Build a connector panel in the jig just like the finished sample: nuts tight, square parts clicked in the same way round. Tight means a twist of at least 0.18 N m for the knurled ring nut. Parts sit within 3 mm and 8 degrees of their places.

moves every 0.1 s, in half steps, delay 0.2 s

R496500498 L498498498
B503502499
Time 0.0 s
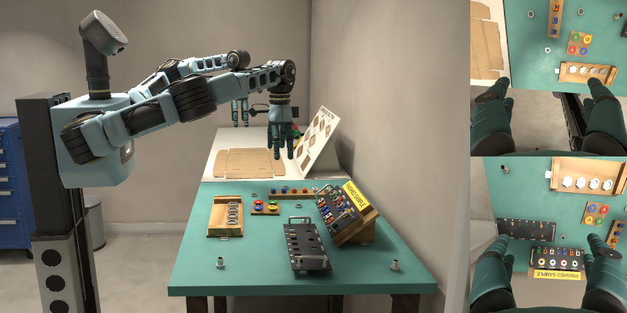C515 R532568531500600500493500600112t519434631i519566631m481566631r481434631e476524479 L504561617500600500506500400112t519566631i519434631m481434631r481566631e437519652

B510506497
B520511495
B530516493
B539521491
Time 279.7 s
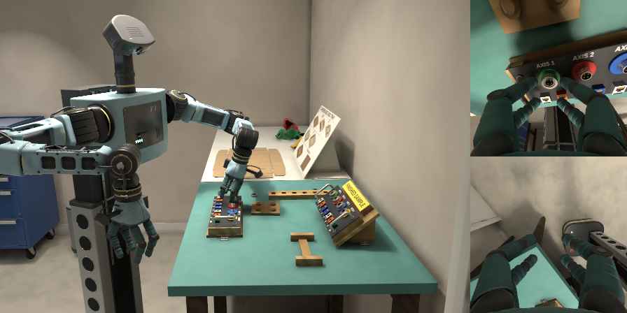C515 R441609459500600500415500552038t518473631i519527631m481526631r481474631e364549462 L493622587469595508475500403031t519524631i519476631m481479631r481522631e500571659

L503498488500360500500
L506498488498354500500
L508498490498352502500
L510498490498352502500
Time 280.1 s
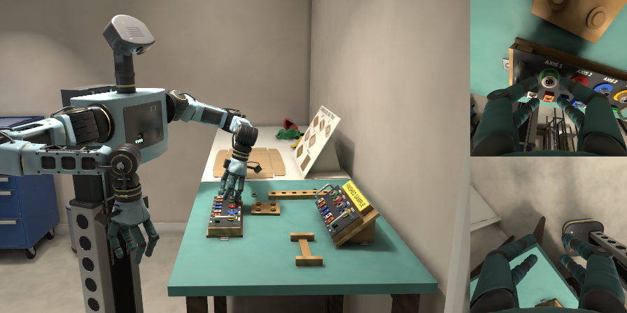C515 R441609460500600500415500552038t518473631i519527631m481526631r481474631e364549462 L493622585471595488537500407031t519523631i519476631m481477631r481523631e496570667

L512498495498352502500
L514498497498352500500
L514498501498352500500
L514498503498352500500e500516492
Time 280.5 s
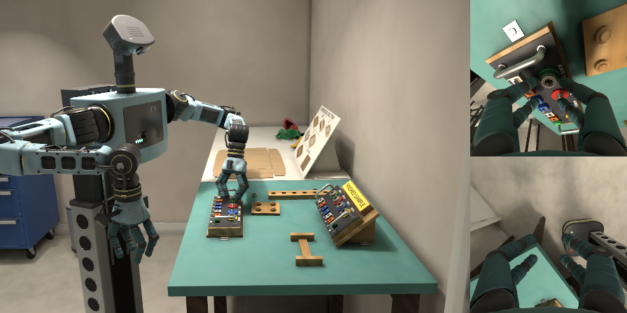C515 R441609460500600500415500552038t518473631i519527631m481526631r481474631e364549462 L495622583489595470594500465031t519523631i519476631m481477631r481523631e491568675

L514502507496352500500
L512504508496352500500t500497500i500504500m500503500r500497500
L510504510498360498500t500496500i500505500m500505500r500495500
L508502510498372498500t500496500i500505500
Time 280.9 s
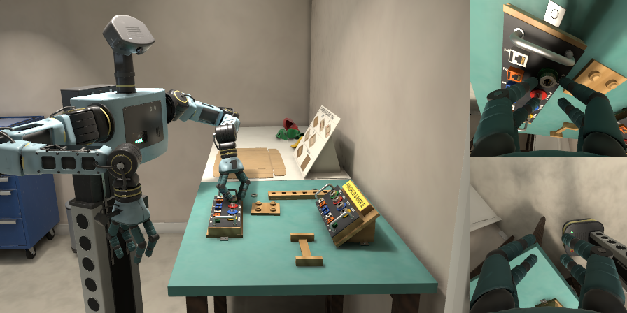C515 R441609460500600500415500552038t518473631i519527631m481526631r481474631e364549462 L498622583515595472589500546031t519523631i519476631m481477631r481523631e490570675

L504500510500408498500t500496500i500501500m500505500r500495500
Lt500499500i500503499m500502500r500498500
L498500502500506500500t500496498i500510496m500508497r500492497
L496500498500556500500t500491496i500518493m500515494r500485494
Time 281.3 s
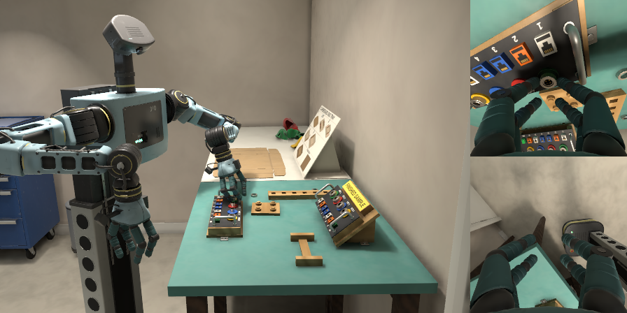C515 R441609459500600500415500552038t518473631i519527631m481526631r481474631e364549462 L500622584530594488537500593023t519519631i519480631m481482631r481518631e491579667

L492500494500598500500t500487495i500523491m500519491r500481491
L490500494500626500500i500521491
L486498493500642500500t500486495i500523490m500510495r500490495
L486498495500648500500i500522491
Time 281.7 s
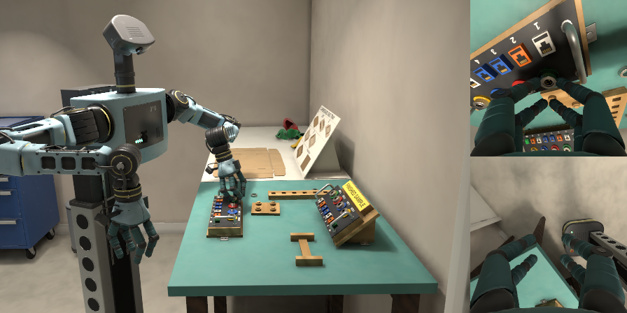C515 R441609459500600500415500552038t518473631i519527631m481526631r481474631e364549462 L500623584528595483552500585019t519517630i519482630m481494627r481506627e491577669

L484498499500648500500r500491496
L484498501498650500500m500509496e508470506
L484498505498650500500e514484491
L484498507498650502500
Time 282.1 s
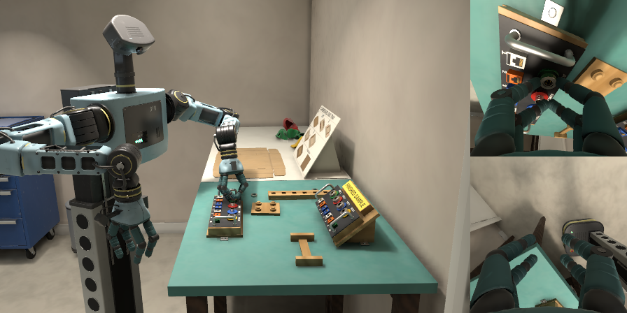C515 R441609459500600500415500552038t518473631i519527631m481526631r481474631e364549462 L497623582507595469598500522018t519517630i519482630m481494626r481506626e489570676

L486498511498650502500
L487500513500650502500t500488496
L491500516500650500500
L493500518500648500500t500490497i500518493m500507497r500493497
